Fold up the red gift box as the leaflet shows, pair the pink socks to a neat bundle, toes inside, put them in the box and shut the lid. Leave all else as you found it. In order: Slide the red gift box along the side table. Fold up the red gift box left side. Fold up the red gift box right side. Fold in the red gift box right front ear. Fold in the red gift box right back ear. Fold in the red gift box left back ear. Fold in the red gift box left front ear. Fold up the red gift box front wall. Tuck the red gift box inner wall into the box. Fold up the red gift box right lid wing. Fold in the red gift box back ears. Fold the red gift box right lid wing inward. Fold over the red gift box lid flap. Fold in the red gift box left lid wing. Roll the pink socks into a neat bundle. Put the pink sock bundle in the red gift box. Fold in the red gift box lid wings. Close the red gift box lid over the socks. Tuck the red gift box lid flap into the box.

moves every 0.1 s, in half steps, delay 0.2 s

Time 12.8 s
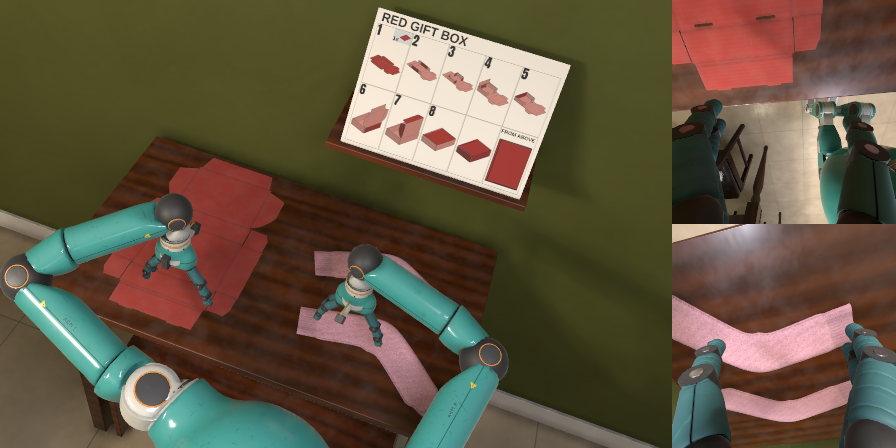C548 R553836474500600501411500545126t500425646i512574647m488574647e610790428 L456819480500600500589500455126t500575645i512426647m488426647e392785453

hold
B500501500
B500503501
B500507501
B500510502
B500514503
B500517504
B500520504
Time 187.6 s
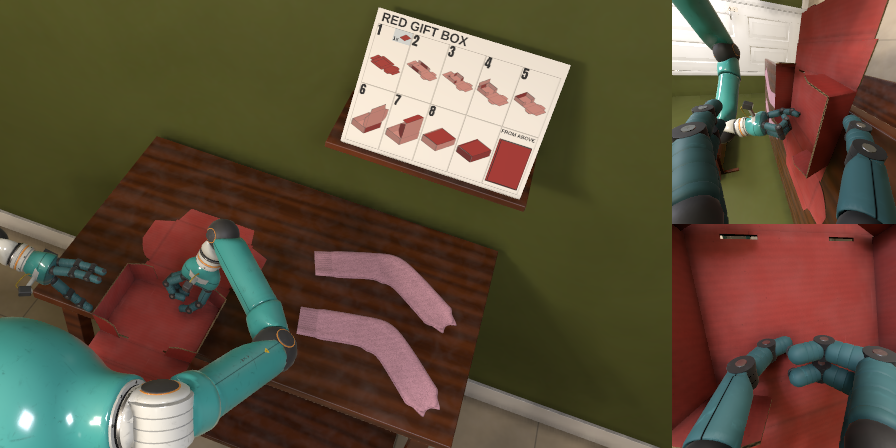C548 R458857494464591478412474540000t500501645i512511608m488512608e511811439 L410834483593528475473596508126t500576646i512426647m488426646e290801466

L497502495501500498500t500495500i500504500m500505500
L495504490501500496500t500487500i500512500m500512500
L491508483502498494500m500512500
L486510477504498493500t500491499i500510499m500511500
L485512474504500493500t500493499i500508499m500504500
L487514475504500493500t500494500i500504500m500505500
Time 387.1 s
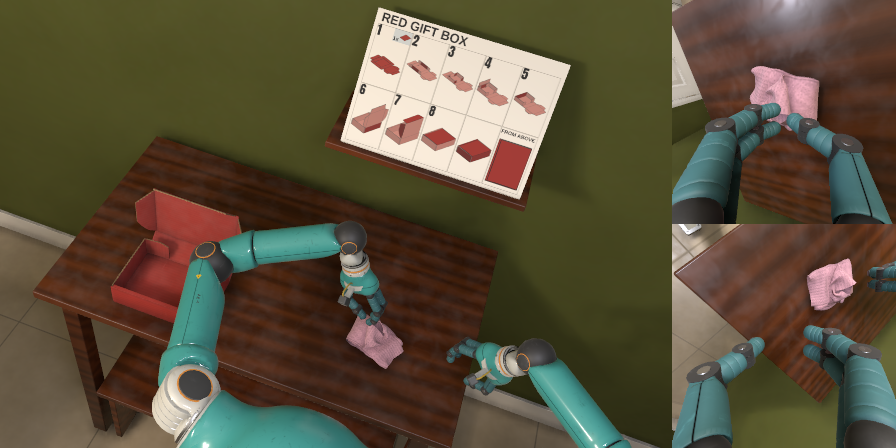C548 R613829447468587538445450567042t500470645i512529647m488529647e659780355 L563838482531593481420536548008t500513645i512487646m488488646e473806487

L483502509
hold
L500500500
hold
Lt500505500i500495500m500495500
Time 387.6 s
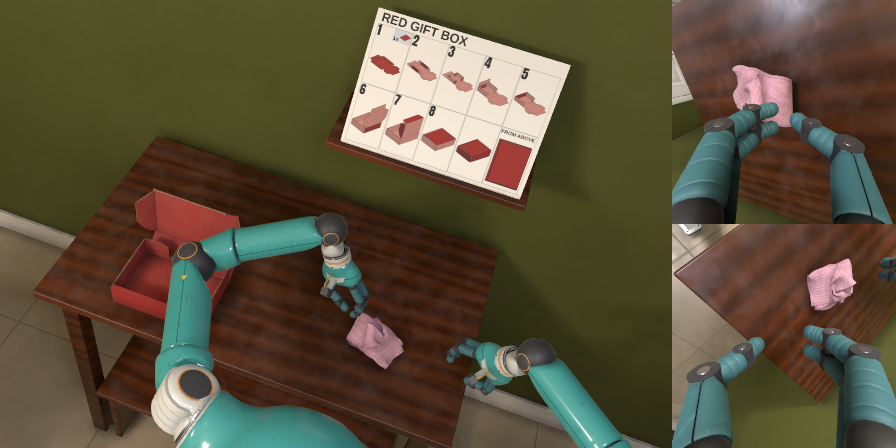C548 R613829447468587538445450567042t500470646i512529647m488529647e659780355 L555839486532593481420537547012t500515645i512486646m488487646e465807486

L507502498t500513500i500487500m500486500
L514504494t500521500i500479500m500479500
L517504493501500502500t500520500i500480500m500479500
L516504494t500513500m500486500
L516504494
L517506493
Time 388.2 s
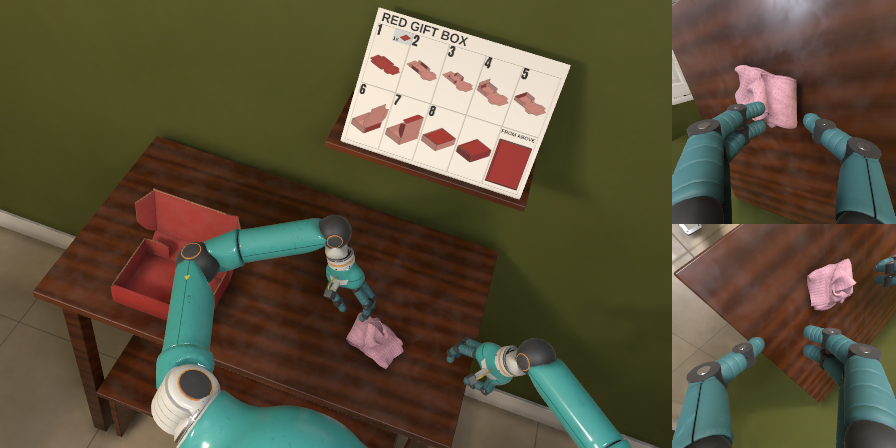C548 R613829447468587538445450567042t500470646i512529647m488529647e659780355 L557839485531593481420536547047t500533646i512469647m488469647e468807487

L517506493501500502500
L516504494
L517504493
L514506494502500501500
L514508494
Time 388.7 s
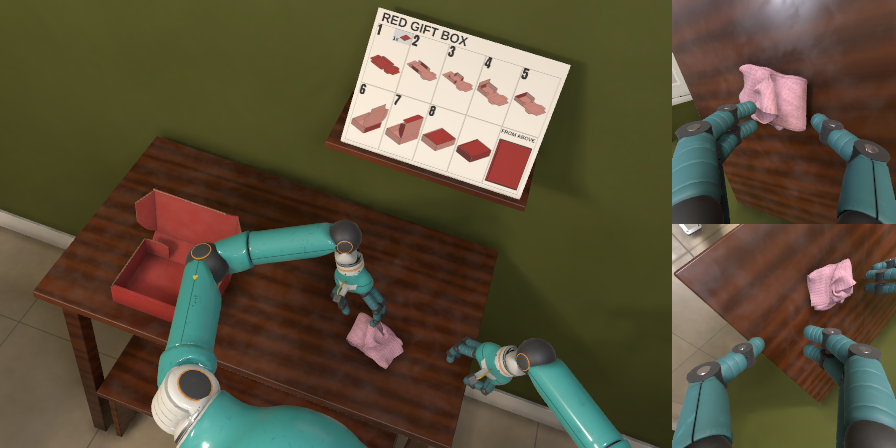C548 R613829447468587538445450567042t500470646i512529647m488529647e659780355 L562841483529594482419534548059t500539645i512462646m488462646e473807487

L514508494
L514510494
L512510495
L512510493
L514510494
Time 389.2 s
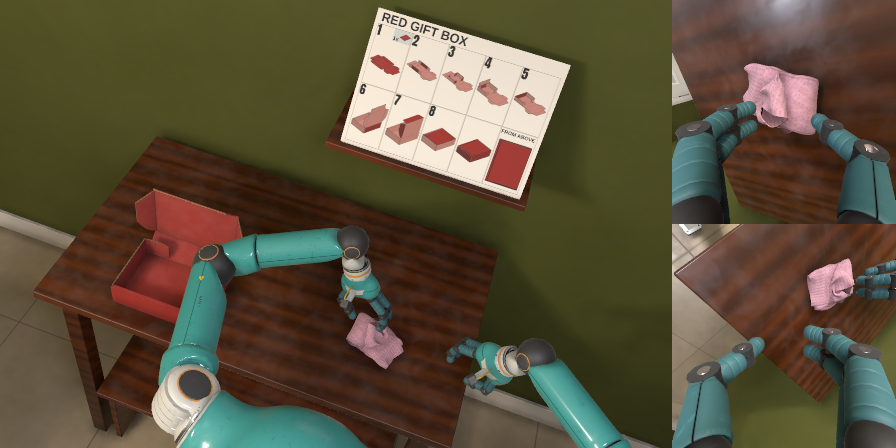C548 R613829447468587538445450567042t500470646i512529647m488529647e659780355 L566843482529594483419534548060t500539645i512462646m488462646e476808486

L514512496
L512510495
L507506496
hold
hold
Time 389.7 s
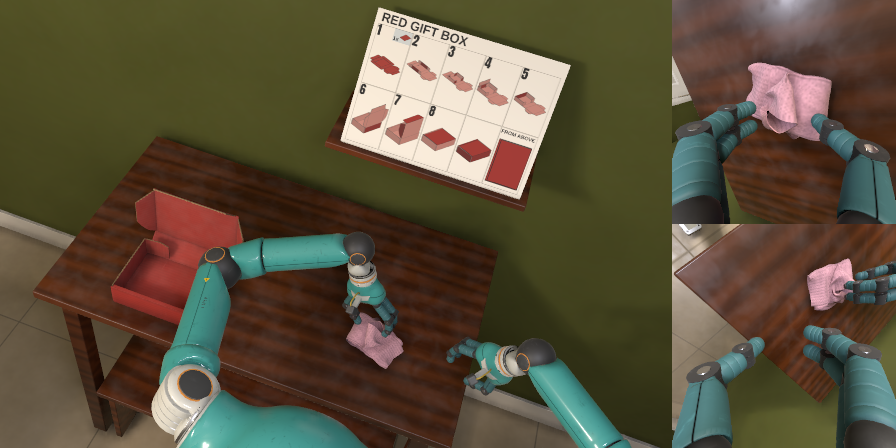C548 R613829447468587538445450567042t500470646i512529647m488529647e659780355 L569845480529594483419534548060t500539645i512462646m488462646e479810486

L507500498
L516502494
L521502492e517492499
L521500492
L519500493
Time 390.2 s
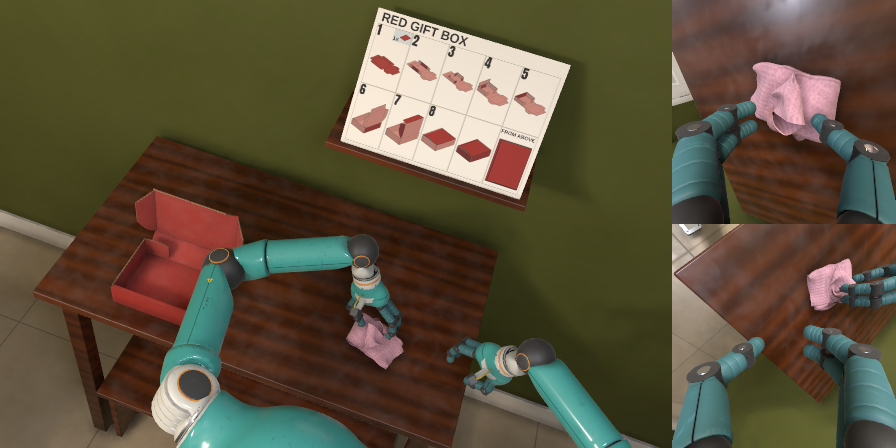C548 R613829447468587538445450567042t500470646i512529647m488529647e659780355 L572846479529594482419534548060t500539645i512462646m488462646e481810486

L519502493
L519502491
L521500492
L519500493
L517500493
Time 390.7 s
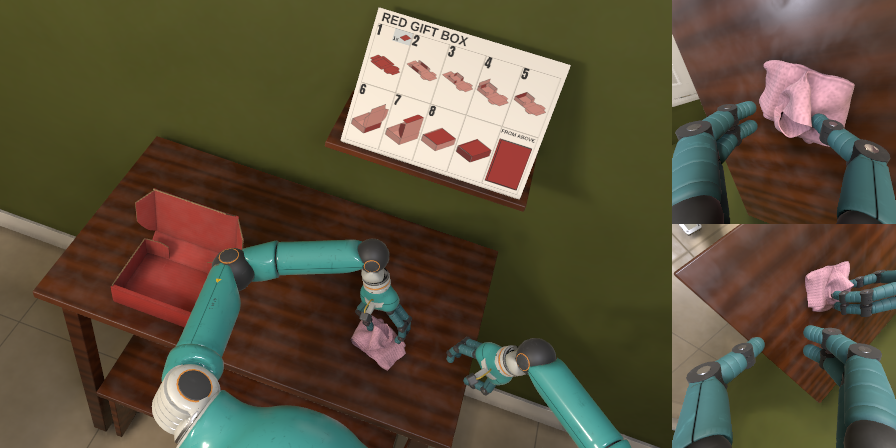C548 R613829447468587538445450567042t500470646i512529647m488529647e659780355 L577846477529594482419534548060t500539645i512462646m488462646e486809485

L514502494
L516502494
L517502493
L515502492
L515502492
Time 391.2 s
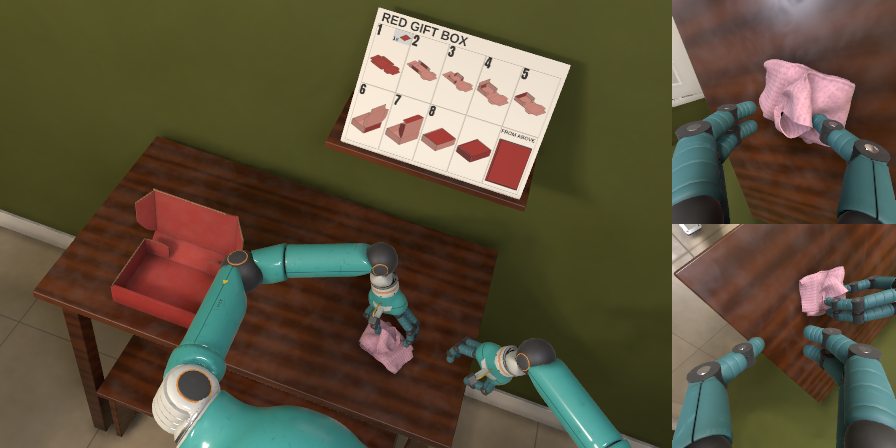C548 R613829447468587538445450567042t500470645i512529647m488529647e659780355 L582846475529594483419534548060t500539645i512462646m488462646e491809484

L515500492
L510500495
hold
hold
hold
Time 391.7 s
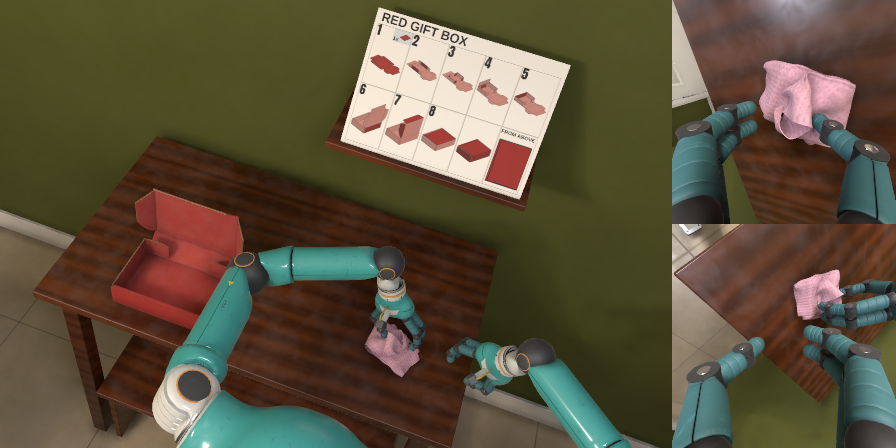C548 R613829447468587538445450567042t500470645i512529647m488529647e659780355 L585847473529594483419534548060t500539645i512462646m488462646e494809484

L502490499
L505482497500502500500
L505476497500506500500
L506478495500506500500
L507486492500506500500
L508494486500506500500
L509498484500506500500
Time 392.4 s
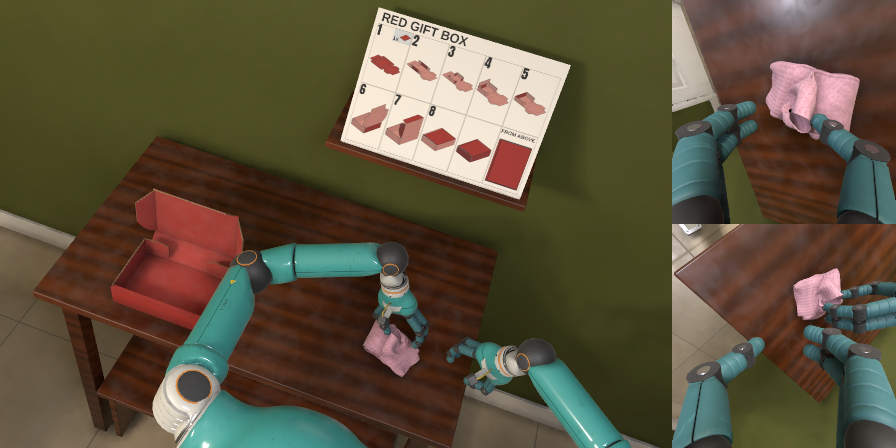C548 R613829447468587538445450567042t500470646i512529647m488529647e659780355 L586842473528594482420534550060t500539645i512462646m488462646e496806483

L510498482500506500500
L510498482500508500500
L509498484500508500500
L509498484500506500500
L510498482500506500500
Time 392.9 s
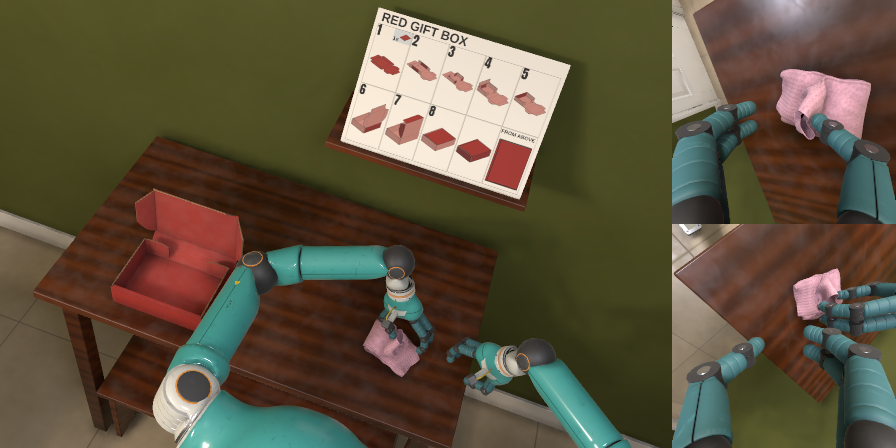C548 R613829447468587538445450567042t500470646i512529647m488529647e659780355 L588841468527594480424534555060t500539645i512462646m488462646e499806482

L512502481500508500500
L514506481500508500500
L514506481500506500500
L514506481498506499500
L514506481500506500500
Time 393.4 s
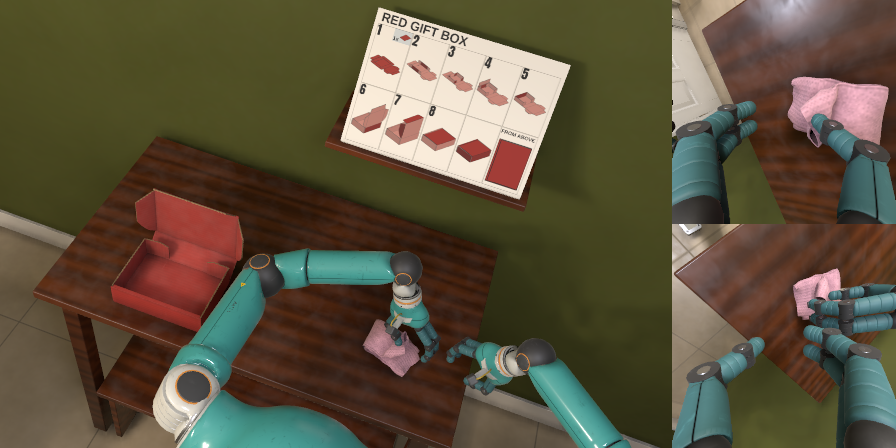C548 R613829447468587538445450567042t500470645i512529647m488529647e659780355 L591842463526594478428534560060t500539645i512462646m488462646e503806481

L512506481500504500500
L508502488500504500500
hold
L500500500500500500500
hold
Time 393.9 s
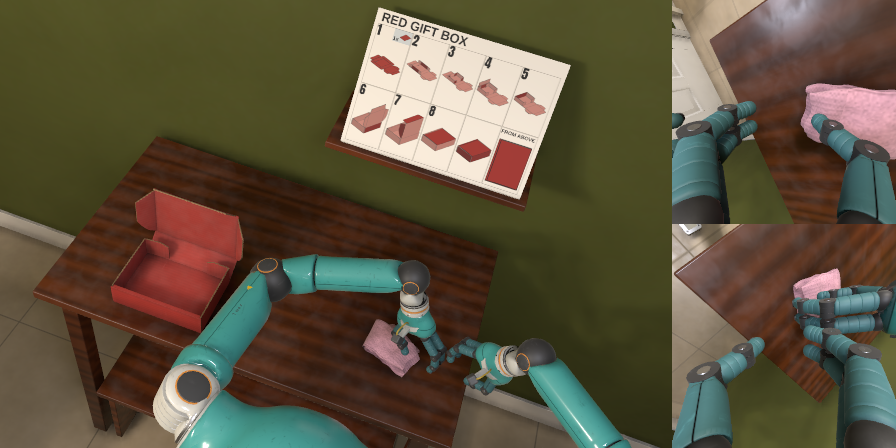C548 R613829447468587538445450567042t500470646i512529647m488529647e659780355 L594843458525594477431534563060t500539645i512462646m488462646e507807479

hold
L493494510501494502500t500504500i500496500m500496500
L485486523501488502500t500513500i500487500m500487500e488484507
L477480535503480505500t500520500i500479500m500479500e478474510
L473478540506472506500t500525500i500477500m500474500
L477486535506468508500t500519500i500478500m500481500
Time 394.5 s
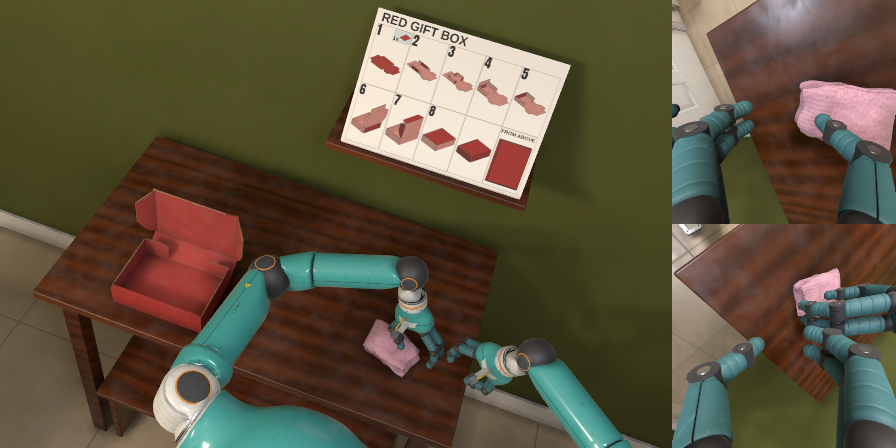C548 R613829447468587538445450567042t500470646i512529647m488529647e659780355 L592841462525595479426532559074t500546646i512455647m488455647e505805480

L482494524502466507500t500512500m500486500
L486500519500464506500t500508500
L487500517502464507500m500497500
L487500517502464509500
L490500514502464509500t500500499
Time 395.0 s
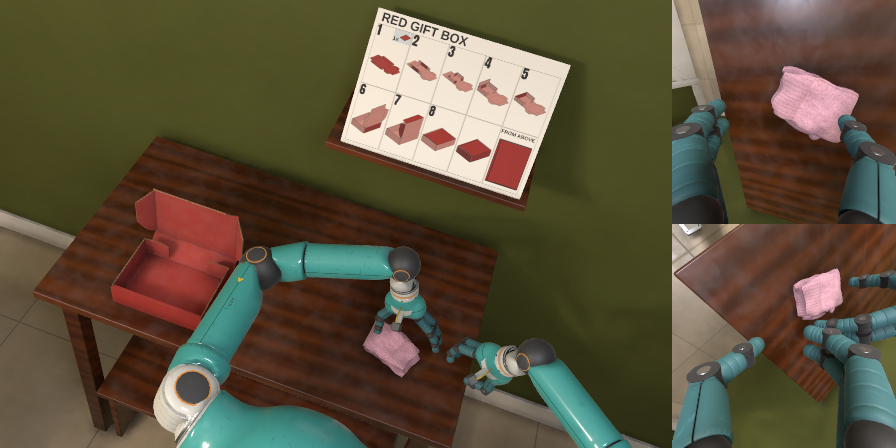C548 R613829447468587538445450567042t500470646i512529647m488529647e659780355 L587839470523597489410525534124t500571646i512430647m488429647e500801482

L492500512502464507500
L493498510502466507500t500499500
L491498508502466507500
L494500506502464507500
L496500507502464507500
